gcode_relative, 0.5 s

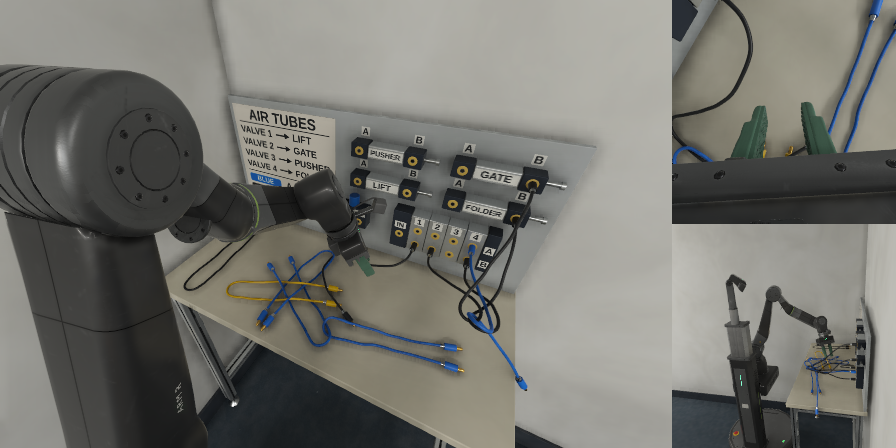R 21 -534 940, -35 -26 -90, -60 80 0, 32. Base. Head -63 37. Camera -131 -80 1417, 36 -71 -60, -89 -45 0

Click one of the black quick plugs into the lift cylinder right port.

G91 G1 X28.5 Y39.7 Z-15.8 A0.1 B-0.2 C-33.4 S32.5
